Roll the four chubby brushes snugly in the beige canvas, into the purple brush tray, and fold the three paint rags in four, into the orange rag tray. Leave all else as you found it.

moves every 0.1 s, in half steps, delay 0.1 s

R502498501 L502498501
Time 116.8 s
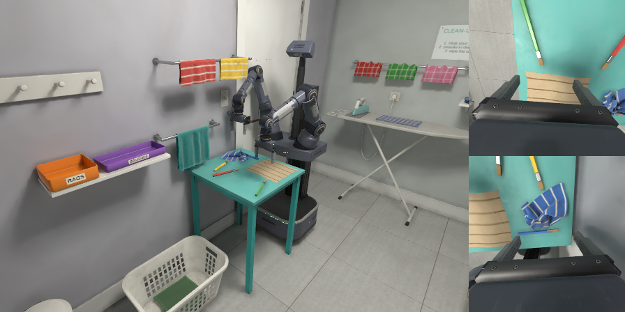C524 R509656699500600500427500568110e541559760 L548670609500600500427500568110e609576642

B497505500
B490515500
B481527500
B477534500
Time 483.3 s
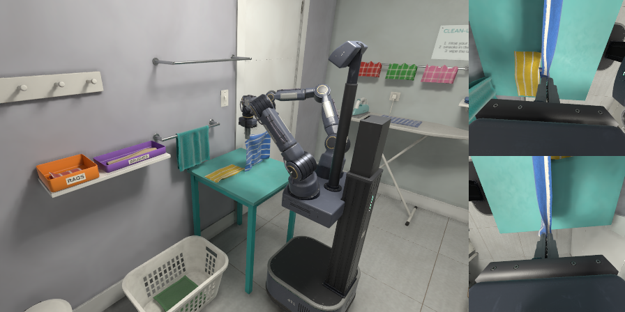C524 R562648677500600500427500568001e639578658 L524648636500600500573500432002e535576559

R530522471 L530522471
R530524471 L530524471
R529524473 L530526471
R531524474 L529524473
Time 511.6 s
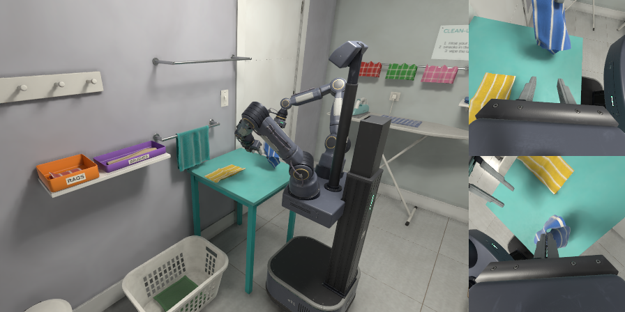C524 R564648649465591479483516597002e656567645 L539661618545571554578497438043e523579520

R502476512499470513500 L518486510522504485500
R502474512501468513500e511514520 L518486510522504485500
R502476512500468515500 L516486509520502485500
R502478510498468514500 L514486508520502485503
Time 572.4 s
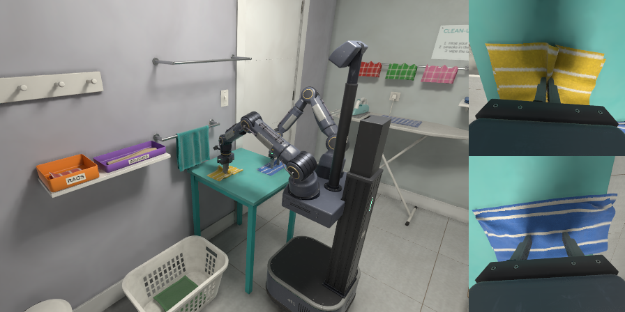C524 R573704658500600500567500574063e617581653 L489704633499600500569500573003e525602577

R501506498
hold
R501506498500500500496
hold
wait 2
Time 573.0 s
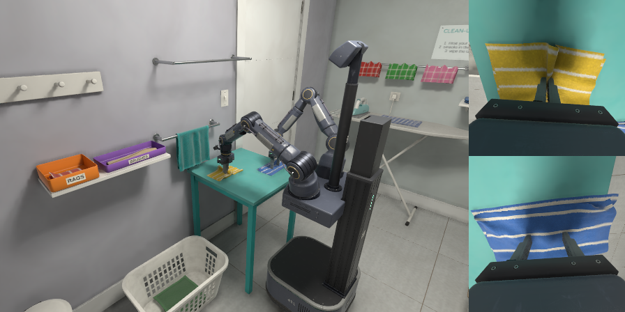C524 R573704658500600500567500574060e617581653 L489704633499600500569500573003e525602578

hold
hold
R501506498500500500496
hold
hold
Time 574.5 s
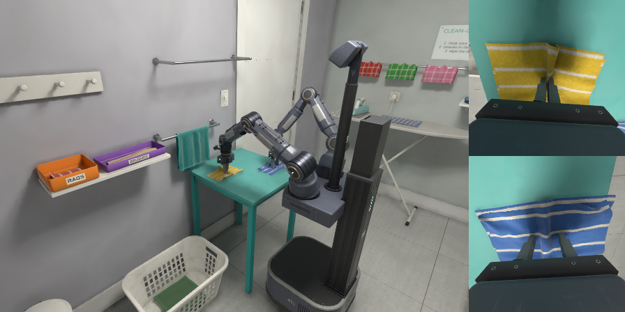C524 R573704657500600500567500574047e617581653 L489704633499600500569500573003e525602578

hold
hold
hold
R503506499500500500496
hold
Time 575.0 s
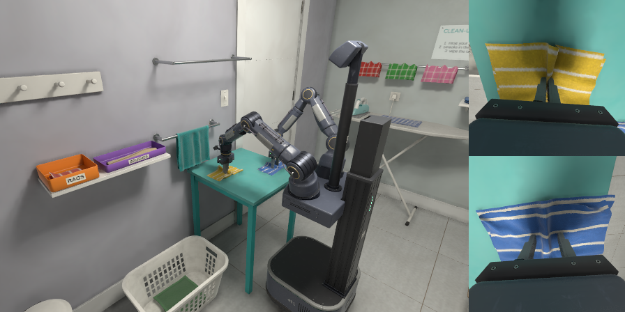C524 R573704658499600500567500574040e618581653 L489704633499600500569500573003e525602578

hold
hold
R503506499498500499495
hold
hold
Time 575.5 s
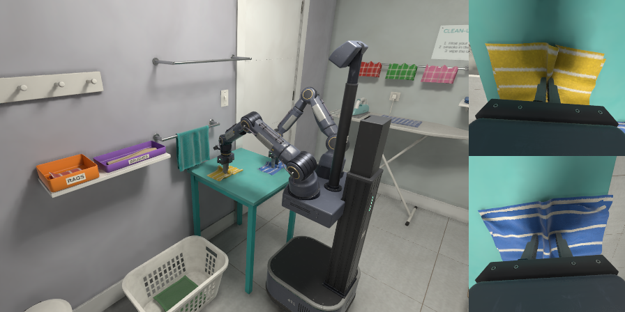C524 R573704658500600500567500574035e618581653 L489704633499600500569500573003e525602578

hold
R501506498500500500496
hold
hold
hold
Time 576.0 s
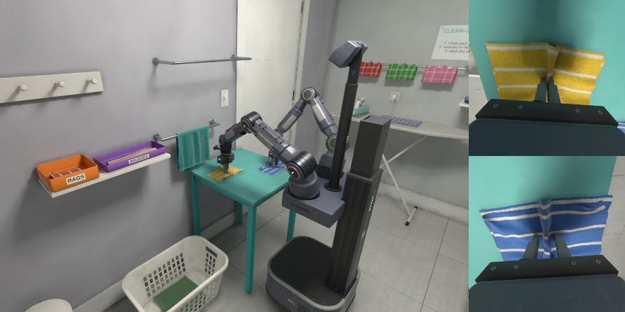C524 R573704658500600500567500574032e618581653 L489704633499600500569500573003e525602578

R501506498500500500495
hold
hold
hold
R503506499500500500496
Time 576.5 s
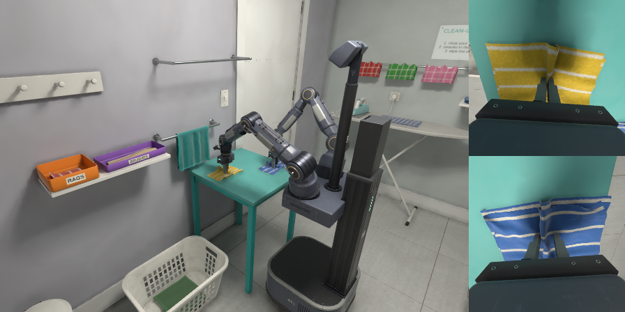C524 R573704658500600500567500574027e617581653 L489704633499600500569500573003e525602578

hold
hold
hold
R503506499500500500496
hold
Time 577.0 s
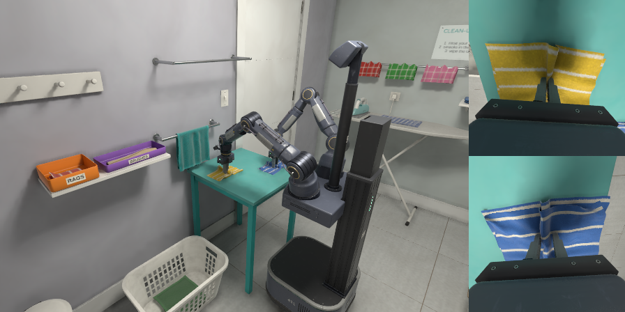C524 R573704658500600500567500574020e618581653 L489704633499600500569500573003e525602578

hold
hold
R503506497500502500495
hold
hold
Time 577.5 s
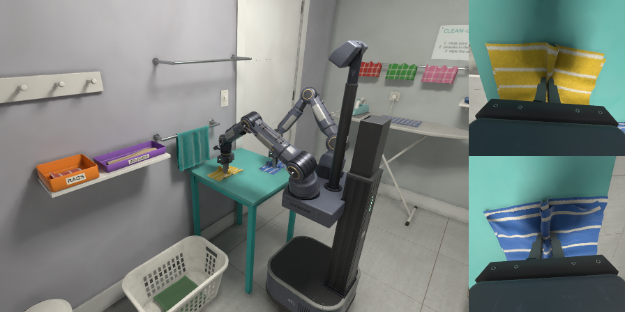C524 R573704658499600500568500574016e618581653 L489704633499600500569500573003e525602578

hold
R503506499498500499495
hold
hold
hold
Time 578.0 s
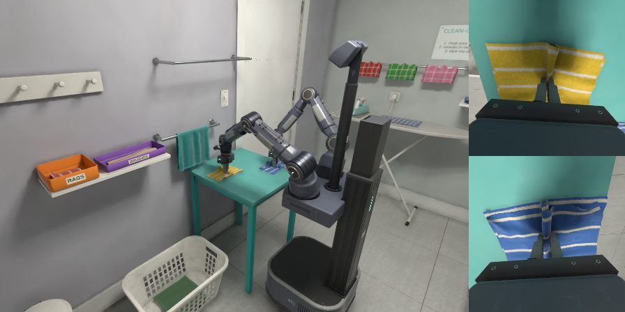C524 R573704658500600500568501574012e618581653 L489704633499600500569500573003e525602578

R502506496500500500495
hold
R502506496500498500497
hold
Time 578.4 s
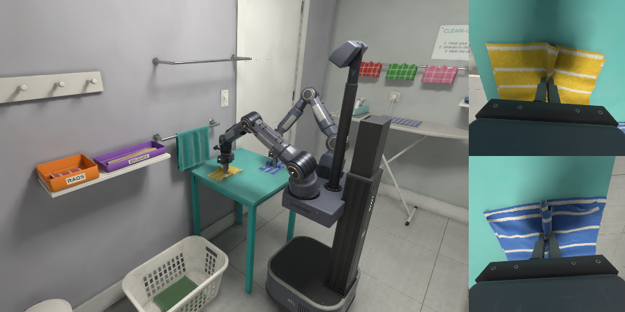C524 R573704658500600500568500574004e618581653 L489704633499600500569500573003e525602578

R502506496500500500497
hold
hold
R502506496498500499504
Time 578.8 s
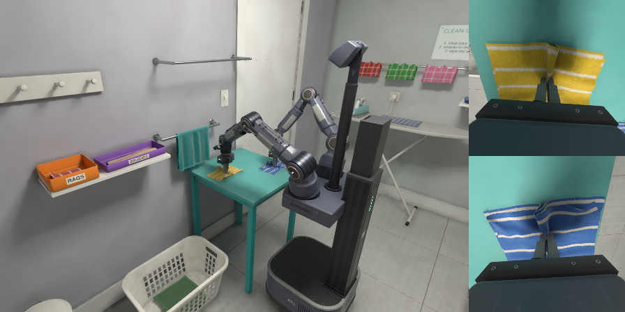C524 R573704658500600500567500574003e618581653 L489704633499600500569500573003e525602578

hold
hold
R502506496500500500500
hold
hold
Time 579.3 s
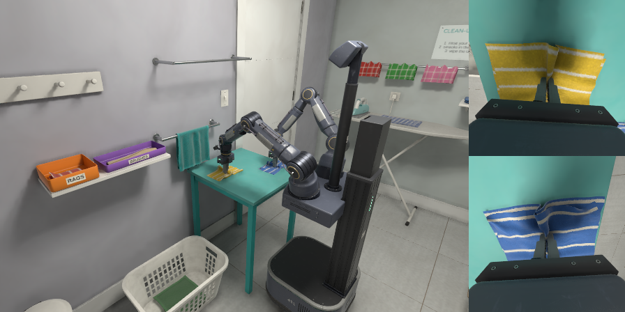C524 R573704658500600500567500574003e617581653 L489704633499600500569500573003e525602578

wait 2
R502500496 L502500496
R502492496 L502494496
R501484498 L502484496
R501476498 L503476497
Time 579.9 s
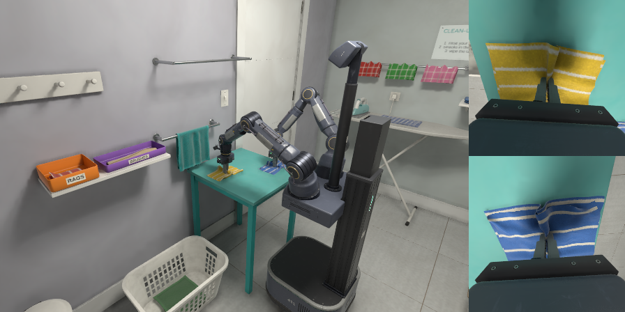C524 R573703657500600500567500574003e618581653 L489704632500600500569500573003e525601577

R503474499 L503472499
R503476499 L502474501
R501480498 L500478500
R501484498 L501484498
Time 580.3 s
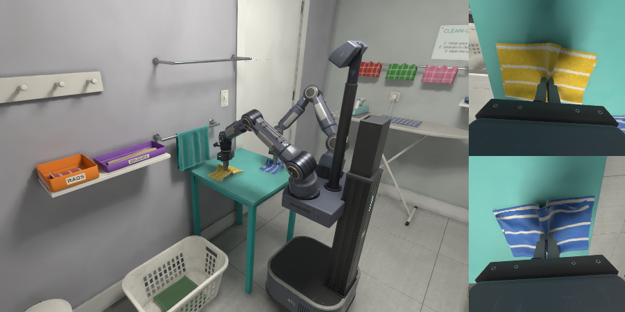C524 R573698657500600500567500574003e621578652 L489698632500600500569500573003e526599576

R500490500 L501490498
hold
hold
hold
R501482498 L503480499e496498494
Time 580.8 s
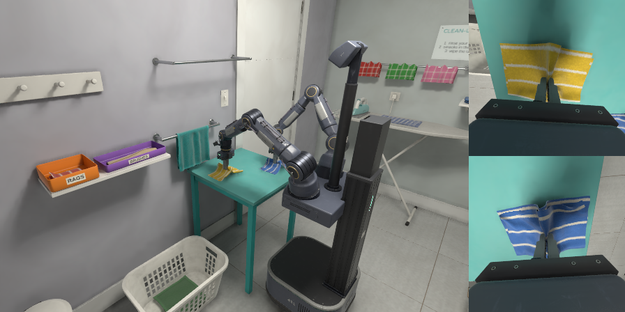C524 R573697658500600500567500574003e622577651 L489697632500600500569500573003e526597576

R501464498 L503464499
R501454498 L502454496
R501456498 L503456497
R501456498 L503456497
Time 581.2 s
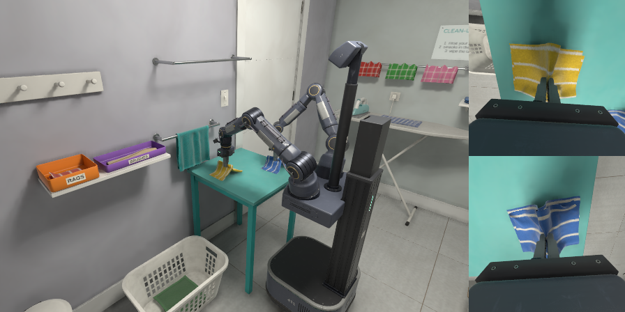C524 R573691657500600500567500574003e626575649 L489691632500600500569500573003e526595573

R501458498 L503458499
R503456499 L501456498
R502458501 L503458497
R500458500 L503456497
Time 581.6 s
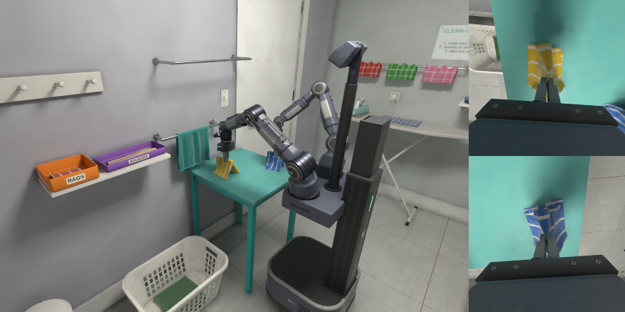C524 R573682657500600500567500574003e631571647 L490682632500600500569500573003e528591571

R501456498 L503456497
R501458498e519492495 L501458498
R501460498500498500500 L502460496498502499500
R500468500503488499500 L502468496500512500500
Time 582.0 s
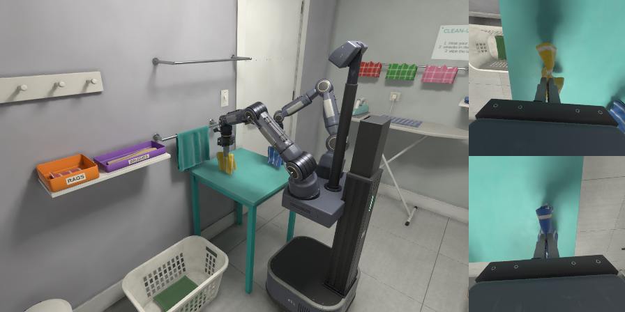C524 R573672657500600500567500574003e637568644 L490672632500600500569500572003e530587569

R499476502504476500500 L502478496501522503500
R497478501504470500500 L500482496500528504500
R497476503504470500500 L500480496499530506500
R494474504504472500500 L501478494499530506500
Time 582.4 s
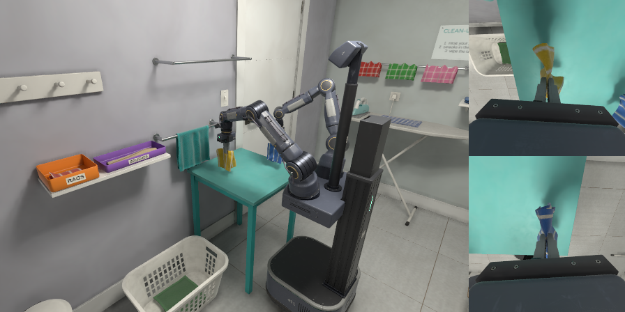C524 R572666658500600502554498584003e639567643 L490667631498600500580502560003e531584567

R491472505504470500500 L501474494500532504500
R488470503504470502500 L501472492498532504500
R485468504504470502500 L500472489498530504500
R484468506506470501500 L502470490500530504500
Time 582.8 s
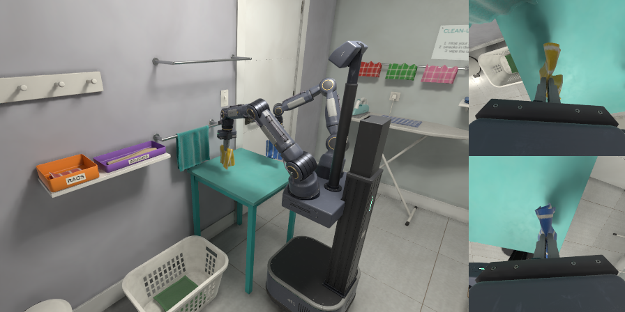C524 R570661659499600505537496593003e640567643 L490663630495600500590505543003e531582565

R482468505506470501500 L500470489500530504500
R478468506504470500500 L501468487500530504500
R477468508504470500500 L500470485500530504500
R475470507504470500500 L501468483500530504500
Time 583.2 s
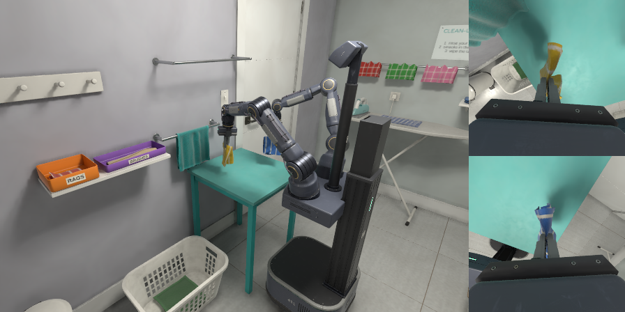C524 R565654661497600508512492599003e639567643 L490655628491600502598508519003e533578559

R473470506504472502500 L503468484500528504500
R473470508504472502500 L503470482500528504500
R472470510506470501500 L502470481500530504500
R470472509506470501500 L502470481500530504500
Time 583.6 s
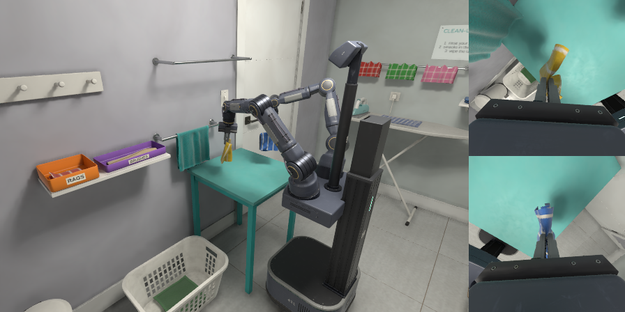C524 R560648662495599510494490599003e637567643 L490650625489599504599511500003e534575555

R468474508504470500500 L502470481498530504500
R471476507504470500500 L502472481498530504500
R470476509506470502500 L502474479500530504500
R473478508506470502500 L502474479500530504500
